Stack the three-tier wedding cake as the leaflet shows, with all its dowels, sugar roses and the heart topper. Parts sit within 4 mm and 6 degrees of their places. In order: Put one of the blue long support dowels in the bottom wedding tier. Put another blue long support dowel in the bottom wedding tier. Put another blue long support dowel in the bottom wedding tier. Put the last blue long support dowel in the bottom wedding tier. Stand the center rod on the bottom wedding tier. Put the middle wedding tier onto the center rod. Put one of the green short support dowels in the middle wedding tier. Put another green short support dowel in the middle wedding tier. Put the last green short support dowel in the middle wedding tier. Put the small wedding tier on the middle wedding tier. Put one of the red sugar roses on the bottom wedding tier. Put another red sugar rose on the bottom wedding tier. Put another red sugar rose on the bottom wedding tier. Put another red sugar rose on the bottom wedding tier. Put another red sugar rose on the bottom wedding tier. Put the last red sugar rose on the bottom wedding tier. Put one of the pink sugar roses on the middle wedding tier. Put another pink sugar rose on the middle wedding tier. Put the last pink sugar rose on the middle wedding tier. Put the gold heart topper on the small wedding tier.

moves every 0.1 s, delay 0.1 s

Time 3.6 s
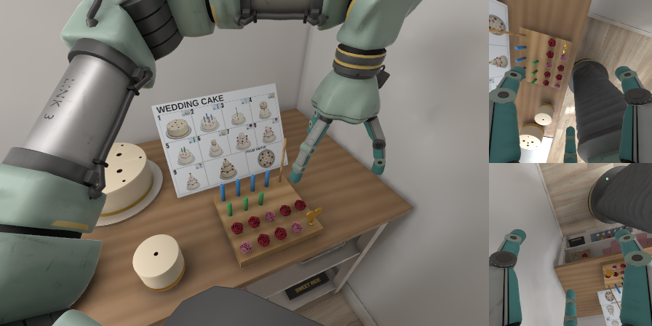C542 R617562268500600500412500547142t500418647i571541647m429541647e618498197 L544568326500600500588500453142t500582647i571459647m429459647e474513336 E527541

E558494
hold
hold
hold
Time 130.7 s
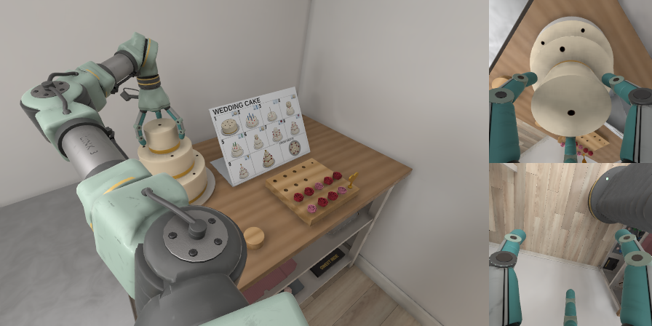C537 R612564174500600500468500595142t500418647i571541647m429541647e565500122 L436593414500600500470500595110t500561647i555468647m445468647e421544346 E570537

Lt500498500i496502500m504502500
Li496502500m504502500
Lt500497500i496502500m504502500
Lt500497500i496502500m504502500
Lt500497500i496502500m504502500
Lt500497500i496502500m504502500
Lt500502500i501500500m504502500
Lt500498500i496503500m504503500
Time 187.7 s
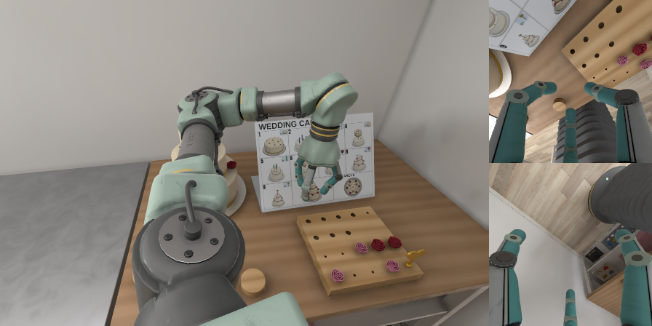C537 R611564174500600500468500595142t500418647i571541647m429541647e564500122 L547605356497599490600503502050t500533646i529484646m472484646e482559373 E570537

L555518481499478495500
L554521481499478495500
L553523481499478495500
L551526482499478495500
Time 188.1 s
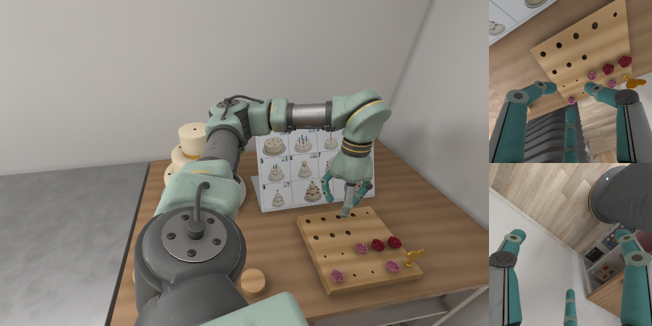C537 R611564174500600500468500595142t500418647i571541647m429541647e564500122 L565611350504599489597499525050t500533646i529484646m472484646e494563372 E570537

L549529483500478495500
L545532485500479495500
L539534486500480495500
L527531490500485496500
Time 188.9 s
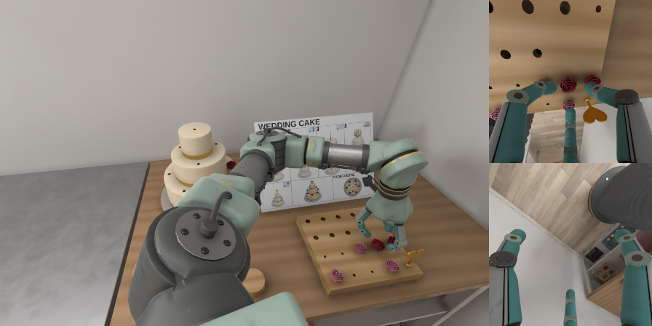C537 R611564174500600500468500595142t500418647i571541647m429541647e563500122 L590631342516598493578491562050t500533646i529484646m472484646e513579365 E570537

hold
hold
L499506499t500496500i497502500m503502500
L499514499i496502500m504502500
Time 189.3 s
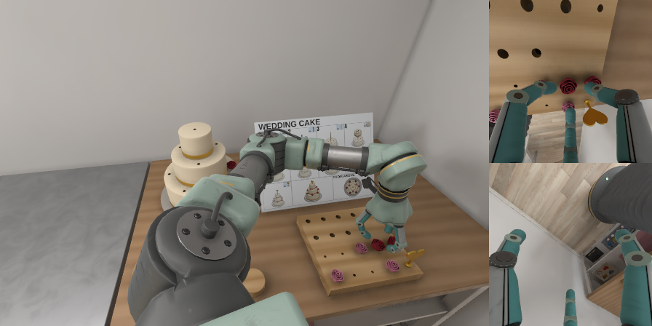C537 R611564174500600500468500595142t500418647i571541647m429541647e563500122 L590632341517598493578491562050t500533646i529484646m472484646e513580365 E570537

L498521499t500496500i496502500m504502500
L498522500t500496500i496502500m504502500
L499515500t500496500i496502500m504502500
Lt500496500i496502500m504502500
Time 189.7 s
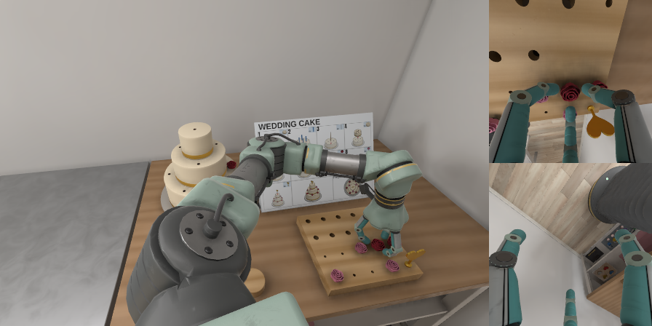C537 R611564174500600500468500595142t500418647i571541647m429541647e563500122 L590639341517598493578491562039t500527646i524486646m476486646e512583364 E570537

Lt500496500i496502500m504502500
Lt500496500i496502500m504502500
Lt500496500i496502500m504502500
Lt500499500i499501500m501501500
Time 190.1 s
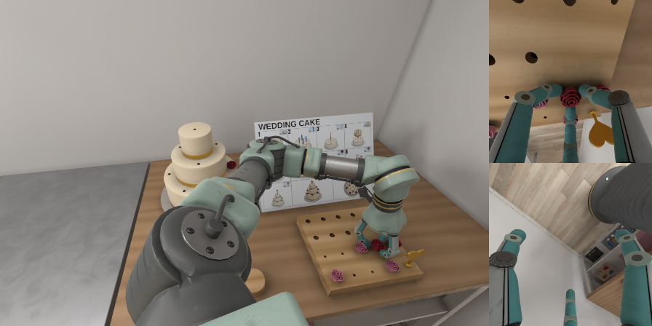C537 R611564174500600500468500595142t500418647i571541647m429541647e563500122 L590640341517598493578491562031t500524646i520488647m480488647e512584364 E570537

Lt500496498i495503497m505503497
L499500500t500493497i491506495m510506495
Lt500491496i489506494m511507494
Lt500492497i490506496
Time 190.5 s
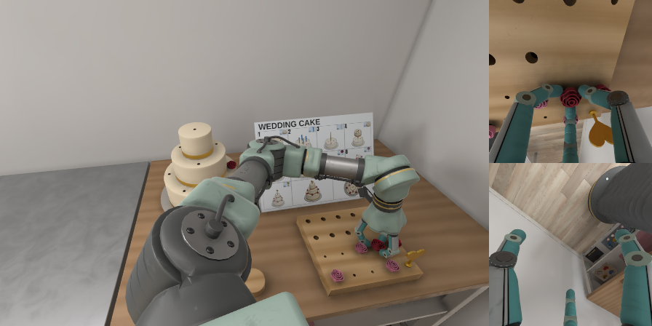C537 R611564174500600500468500595142t500418647i571541647m429541647e563500122 L590640341517598493578491562028t500523646i519489646m481489646e512584364 E570537

L499499500m510506496
hold
hold
L499488500
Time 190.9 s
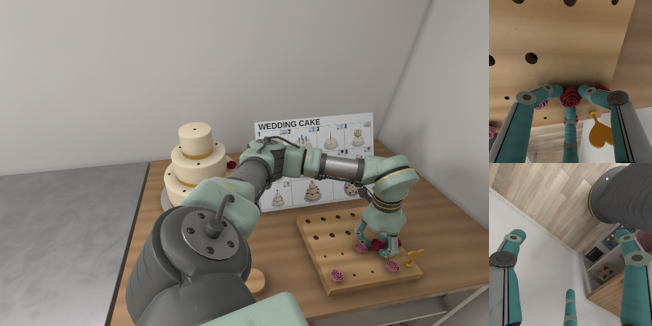C537 R611564174500600500468500595142t500418647i571541647m429541647e563500122 L590641341517598493578491562028t500522646i519489646m481489646e512584364 E570537

L498477500
L498466500500499500500
L494464501500497500500
L484463503500492500500
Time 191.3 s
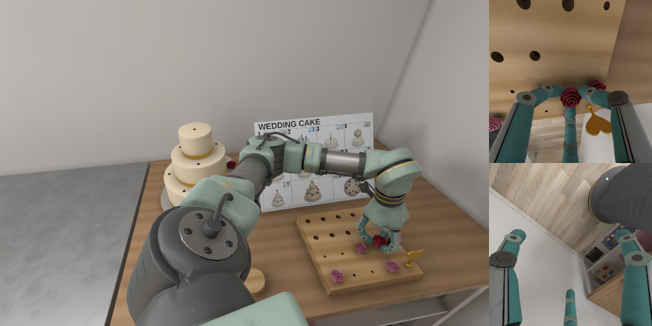C537 R611564174500600500468500595142t500418647i571541647m429541647e563500122 L590635342517598493578491562028t500522646i519489646m481489646e512581365 E570537

L471464506500487500500
L458464510500483500500
L449465512500481500500
L445466513500480500500
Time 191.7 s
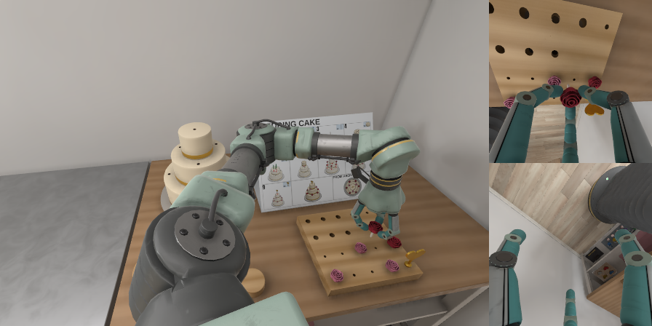C537 R611564174500600500468500595142t500418647i571541647m429541647e563500122 L580621345518598496566490574028t500522646i519489646m481489646e501573370 E570537

L443467513500479500500
L442469513499480501500
L441471513499480501500
L440473514500480501500
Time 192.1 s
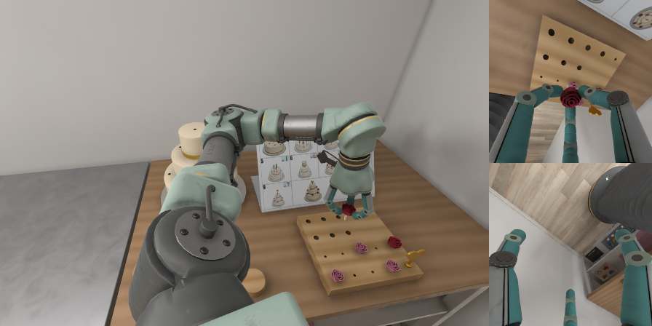C537 R611564174500600500468500595142t500418647i571541647m429541647e564500122 L563611349519598500549490587028t500522646i519489646m481489646e487567372 E570537

L440474514500480500500
L439475514500481500500
L439477513500481500500
L438478513500482501500
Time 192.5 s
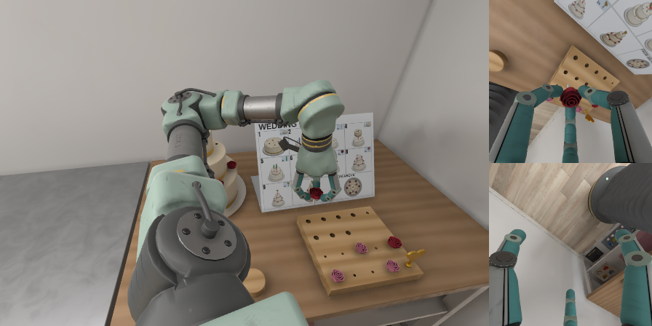C537 R611564174500600500468500595142t500418647i571541647m429541647e564500122 L542602355518598505526491596028t500522646i519489646m481489646e465556371 E570537

L438480514500482501500
L437482515500482500500e438474465
L437483515500482500500
L437486514499482500500
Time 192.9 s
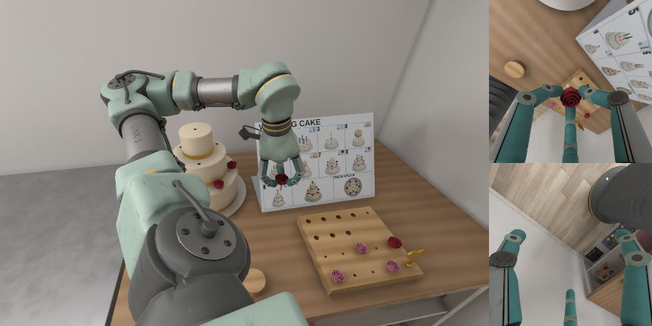C537 R611564174500600500468500595142t500418647i571541647m429541647e564500122 L521595361516598509504490599028t500522646i519489646m482489646e441545361 E570537

L436488515499482500500
L436491516500483500500
L436493516500483500500e458492453
L436497516500483501500e463496455
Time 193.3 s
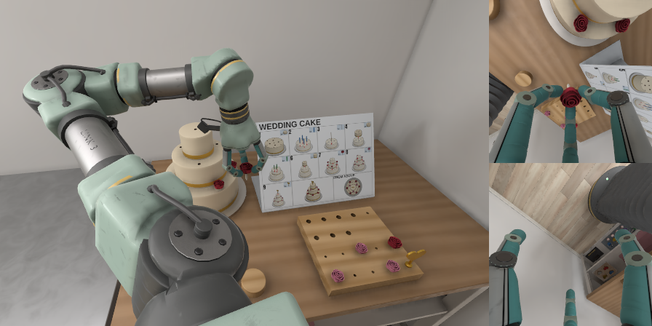C537 R612564174500600500468500595142t500418647i571541647m429541647e564500122 L499591367515598511482491598028t500522646i519489646m482489646e421539345 E570537

L436500517500483501500e468499457
L437506517500484501500
L438512518500484501500
L441520517500485500500
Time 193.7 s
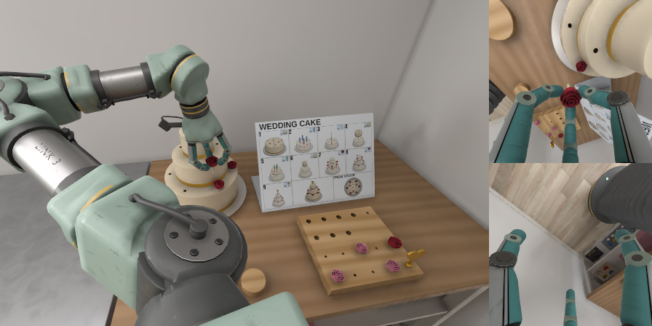C537 R612564174500600500468500595142t500418647i571541647m429541647e565500122 L477591374512598514463491592028t500522646i519489646m482489646e409538330 E570537

L446528516501485500500
L456537513501486500500
L468542510500487501500e492525492
L481539506500490501500
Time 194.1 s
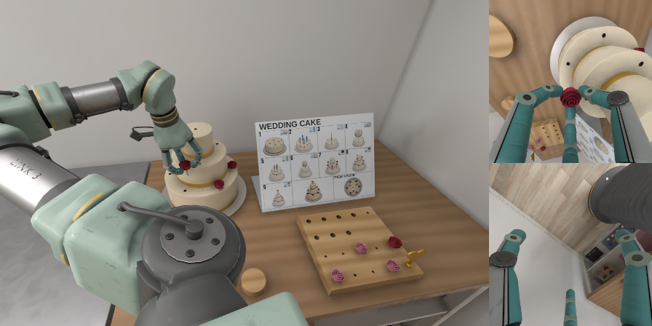C537 R612564174500600500468500595142t500418647i571541647m429541647e565500123 L458600380509598516446492584028t500522646i519489646m482489646e403542321 E570537

L491532503500493501500
L497519500
L499508499501498500500m509507496
hold
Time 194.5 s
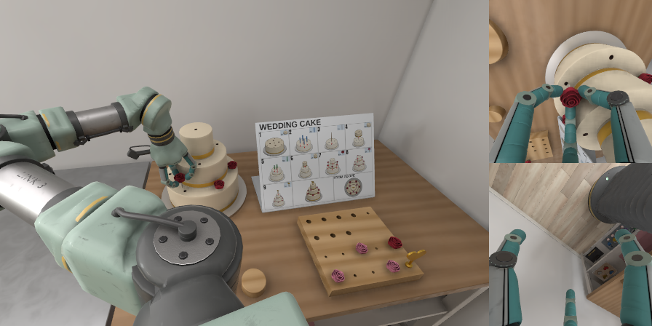C537 R612564174500600500468500595142t500418647i571541647m429541647e565500122 L453613382507598516439491578028t500522646i519489646m482489646e402550320 E570537

hold
L499499499500500500500
L500499499
L502500499
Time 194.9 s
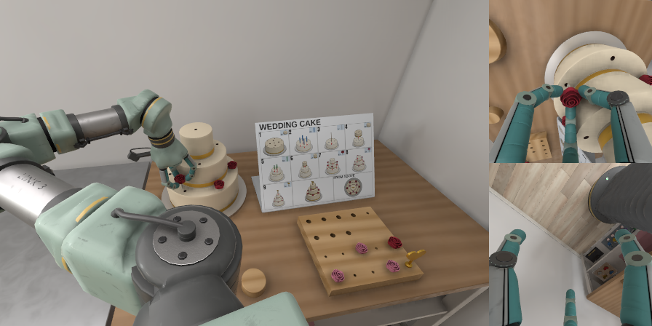C537 R612564174500600500468500595142t500418647i571541647m429541647e565500123 L453614382507598517438491578028t500522646i519489646m481490646e402550320 E570537

L504500499
L505503499
L503505500
L501508500
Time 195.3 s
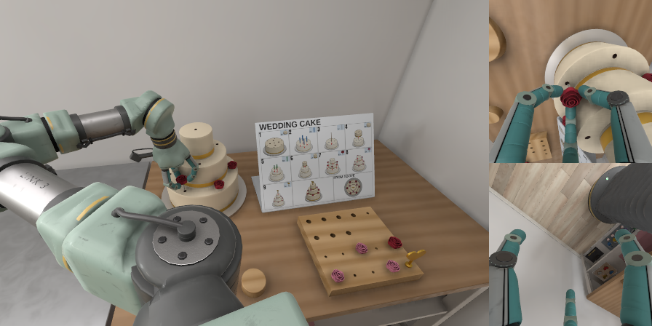C537 R612564174500600500468500595142t500418647i571541647m429541647e565500122 L454614382507598517438491578028t500522646i519489646m481490646e402550321 E570537

L500511499
L499515499
L499517498
L499512499
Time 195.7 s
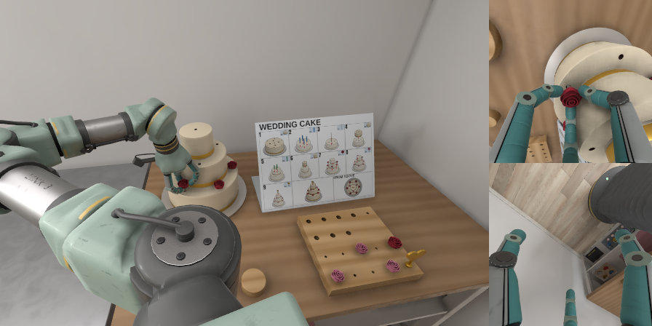C537 R612564174500600500468500595142t500418647i571541647m429541647e565500122 L455619382507598517438491578028t500522646i519489646m481490646e402552321 E570537

hold
hold
L499499499
Li491507496m509505496
hold
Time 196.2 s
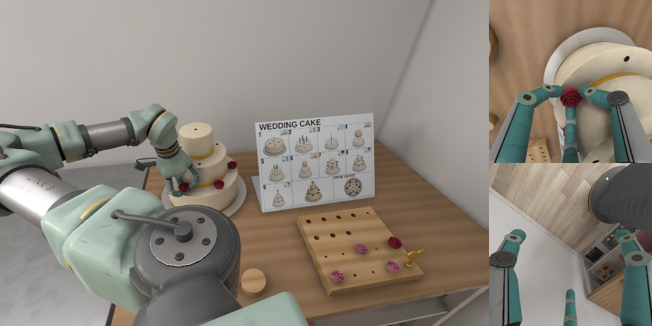C537 R612564174500600500468500595142t500418647i571541647m429541647e565500122 L455622382507598517438491578028t500522646i519489646m481490646e402554322 E570537

hold
L499498499t500496498i495503498m505503498
Lt500501500i499500500m500501500
Lt500502500i501499500m498500500
L499496499t500502500i502498500m497499500
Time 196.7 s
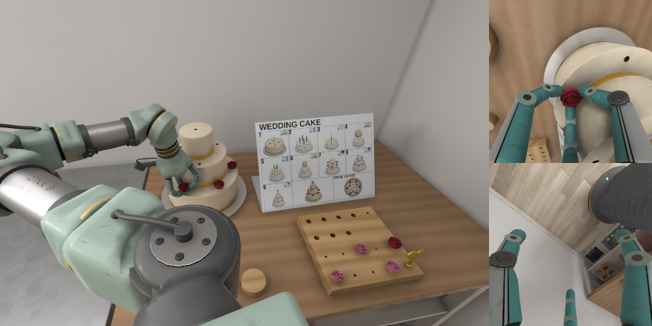C537 R612564174500600500468500595142t500418647i571541647m429541647e565500122 L455621382507598517438491578029t500524646i519489647m481489646e402554322 E570537

L498487497t500503500i503498500m497498500
L498477494t500507500i507496500m493495500
L500469488500501500500t500507500i507496500m493495500e497485491
L506466482500503500500i506497500e497484490
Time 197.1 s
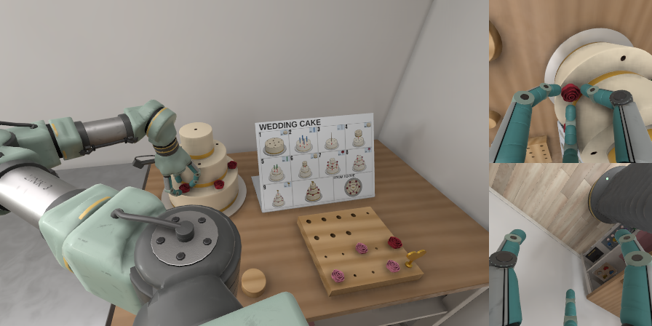C537 R612564174500600500468500595142t500418647i571541647m429541647e565500122 L454618381507598517438491578038t500528646i523487647m477487647e402552321 E570537

L519468477500504500500e500485496
L534472475500505500500t500501500e505489508
L550480476500505500500
L559486479500506500500
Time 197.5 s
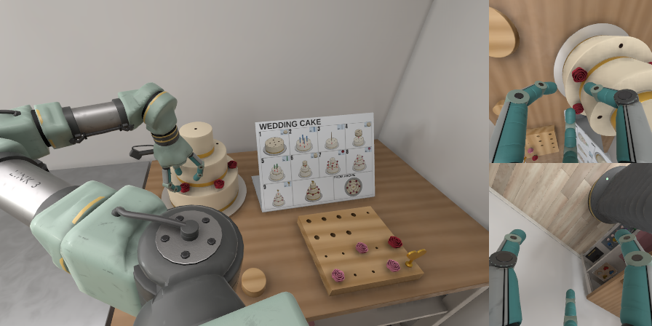C537 R612564174500600500468500595142t500418647i571541647m429541647e565500123 L460607375507598517441491580049t500533646i528484647m472483647e402546319 E570537

L564494481499506500500
L566498483499506500500
L567501485500506499500
L567503486500506499500e548509558
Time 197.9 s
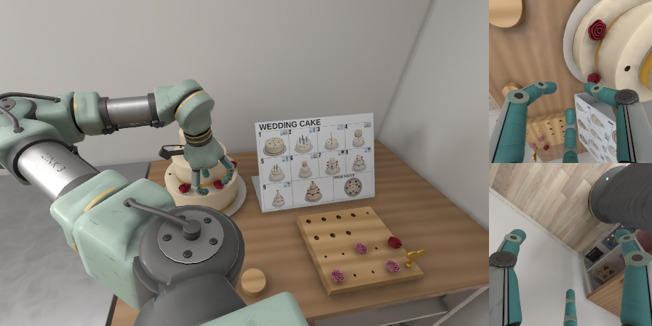C537 R612564174500600500468500595142t500418647i571541647m429541647e565500123 L481604367508598516447491584050t500533646i529484647m472483647e411545334 E570537

L567504486500506499500e554511557
L567505487500506500500e562513556
L567507488500507500500e566513551
L567508488500507499500e570516545
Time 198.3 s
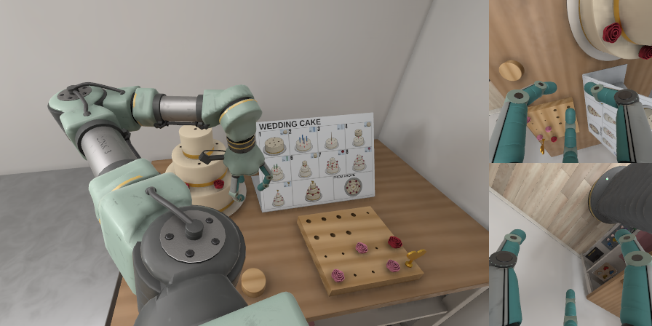C537 R612564174500600500468500595142t500418647i571541647m429541647e564500122 L505605362509598515453491588050t500533646i529484647m472483647e429548354 E570537

L566509488500507499500
L566509488500506499500
L566511488500506500500
L566511488500506500500
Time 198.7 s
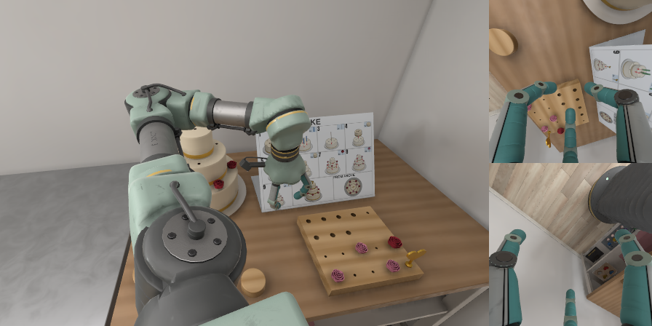C537 R611564174500600500468500595142t500418647i571541647m429541647e564500122 L529609358511598514461491591050t500533646i529484647m472483647e455554368 E570537

L566511489500506500500
L566512489500506499500
L566513488500507499500e570515501
L565514488501507499500e567511497
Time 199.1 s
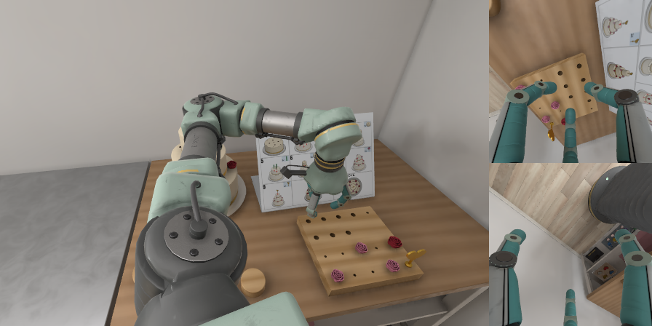C537 R611564174500600500468500595142t500418647i571541647m429541647e564500122 L552613353511598513467491594050t500533646i529484647m472483647e481561372 E570537

L565514488501507499500e567511492
L565515488501506499500
L565516487500506499500
L563518487500507499500
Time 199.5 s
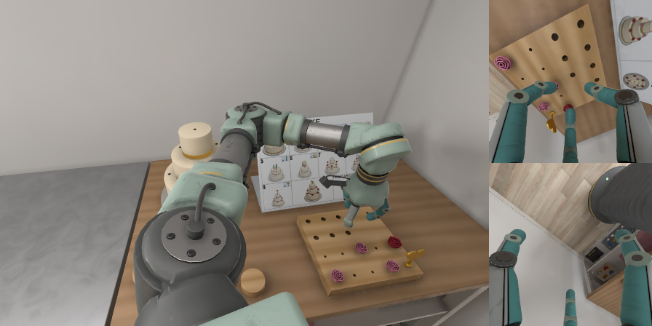C537 R611564174500600500468500595142t500418647i571541647m429541647e563500122 L576619349513598512475491596050t500533646i529484647m472483647e504566370 E570537

L558519487500506500500
L552520489500506499500
L537521491
L521520495501503499500
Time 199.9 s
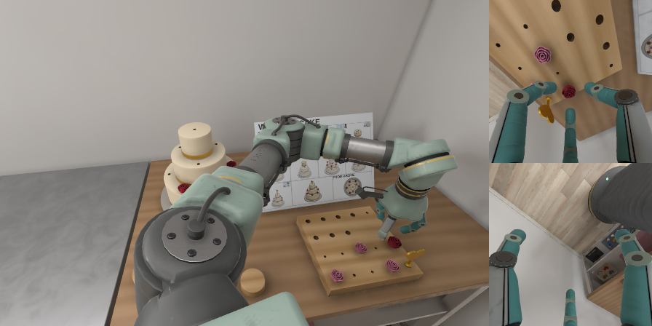C537 R611564174500600500468500595142t500418647i571541647m429541647e563500122 L597626344513599511482491598050t500533646i529484647m472483647e523570363 E570537

L508513498
hold
L499501500
hold
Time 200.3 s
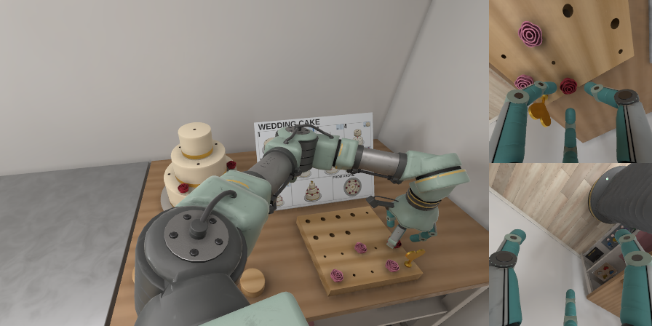C537 R611564174500600500468500595142t500418647i571541647m429541647e563500122 L603632343514598512485491598050t500533646i529484647m472483647e528574360 E570537

L499499499
hold
hold
hold
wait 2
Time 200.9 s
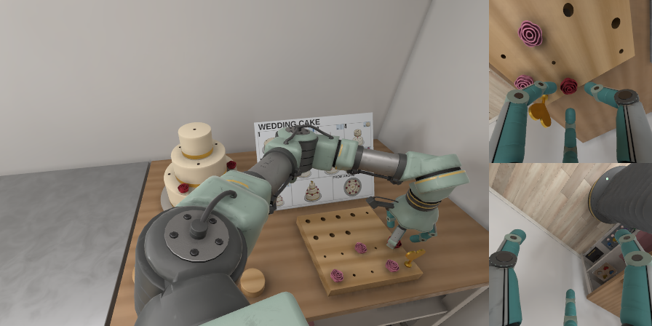C537 R611564174500600500468500595142t500418647i571541647m429541647e563500122 L603632343514598512485491598050t500533646i529484647m472483647e528574360 E570537

L500506500t500495500i495502500m504503500
L500514500
L500521500t500495500i495503500m504503500
L499521500t500495500i496503500m504502500
L499515500t500495500i496503500m504502500
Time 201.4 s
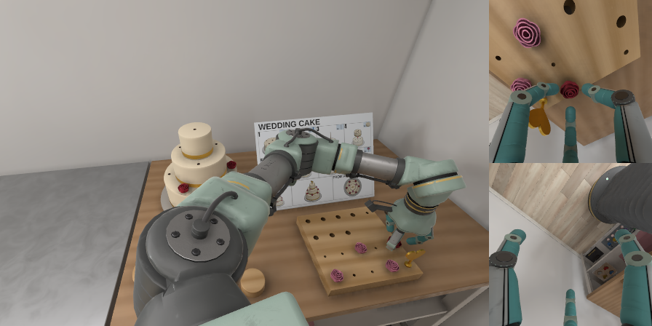C537 R611564174500600500468500595142t500418647i571541647m429541647e563500122 L603637343514598511485491598039t500528646i524486647m475486647e528577359 E570537

Lt500495500i495503500m504502500
Lt500495500i495503500m504502500
Lt500495500i495503500m504502500
Lt500499499i498501499m501501499
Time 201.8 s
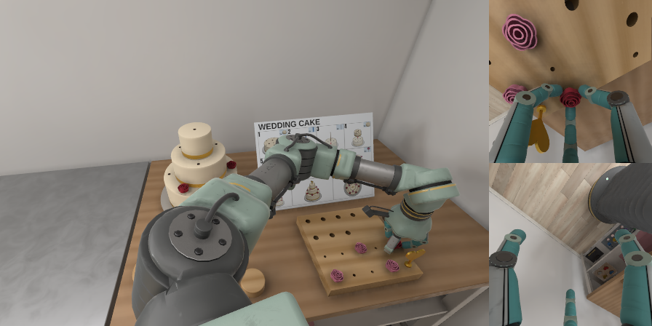C537 R611564174500600500468500595142t500418647i571541647m429541647e563500122 L603640343514598512485491598030t500523647i520489647m479488647e528578359 E570537

L499497499t500496498i494503497m506503497
L499488500t500493496i490506494m510506495
L499476500t500491496i488507494m511506495
L498467501i489506495
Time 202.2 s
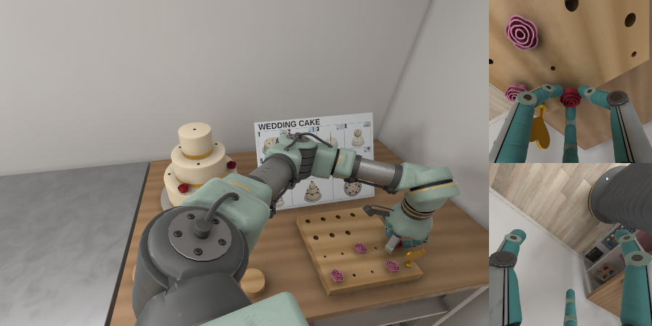C537 R611564174500600500468500595142t500418647i571541647m429541647e563500122 L603638343514598512485491598028t500522646i518490646m480489646e528578359 E570537

L494465502t500492497
L482466506499501500500
L468468511499502500500
L455469516500503500500
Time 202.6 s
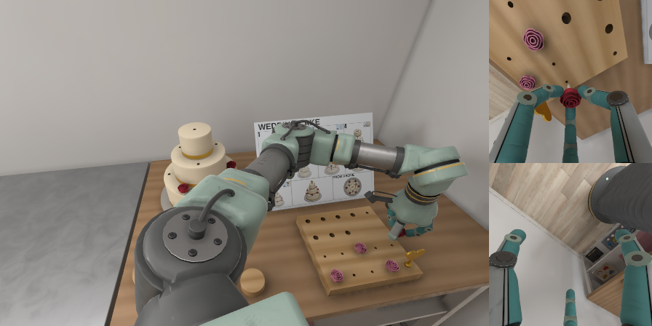C537 R611564174500600500468500595142t500418647i571541647m429541647e563500122 L598626345515598511486491599028t500522646i518490646m480489646e523570363 E570537

L446469519500503500500
L441469519500504500500
L439470519
L439471518500504501500
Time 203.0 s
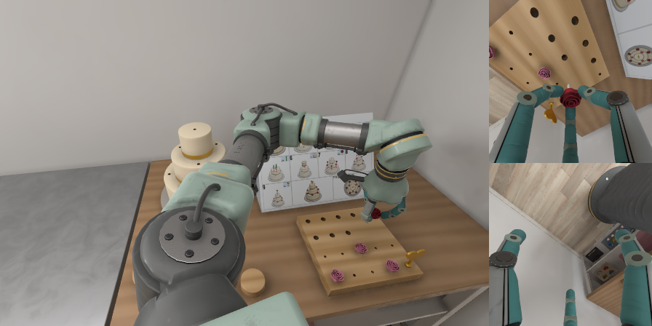C537 R611564174500600500468500595142t500418647i571541647m429541647e563500122 L582616351515598511490491599027t500522646i518490646m480489646e509565369 E570537

L440471518500504501500
L439471517500504501500
L439471517500504500500
L439471516500504500500
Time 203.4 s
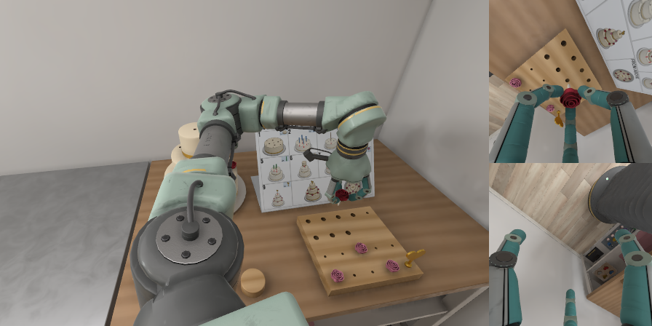C537 R611564174500600500468500595142t500418647i571541647m429541647e563500122 L561606358516598510494491599027t500522646i518490646m480489646e488559373 E570537

L439471516500504500500
L439471516500504501500
L439471517499504501500
L439471516499504501500
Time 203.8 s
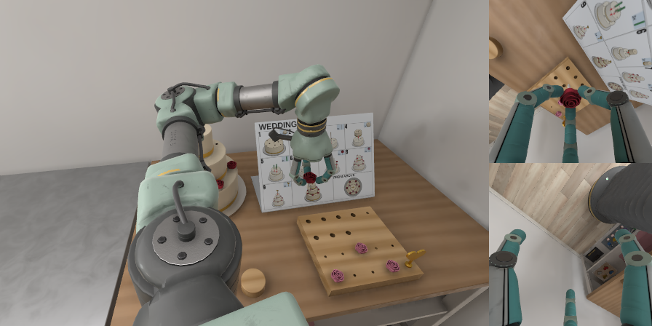C537 R611564174500600500468500595142t500418647i571541647m429541647e564500122 L540597364516598509499491600027t500522646i518490646m480489646e465555371 E570537

L439472516500504500500
L438472516500504500500e449499477
L438472517500505500500
L439473517500505500500
